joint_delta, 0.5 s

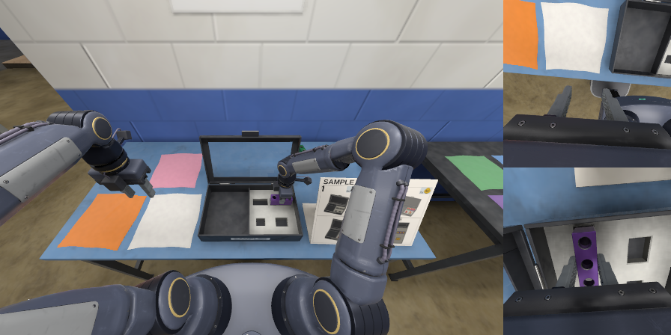R joints -6 43 3 104 -35 41 127, 457 -138 68, 0 0 -100, -100 0 0, 32. L joints 16 -9 10 107 -18 81 -3, 316 322 332, 0 0 -100, 1 -100 0, 50. Torso joints 587. Base. Head 0 49. Camera 51 0 748, 66 0 -75, 0 -100 0

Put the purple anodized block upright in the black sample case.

R499513493499495486504469 B500500500 E500500
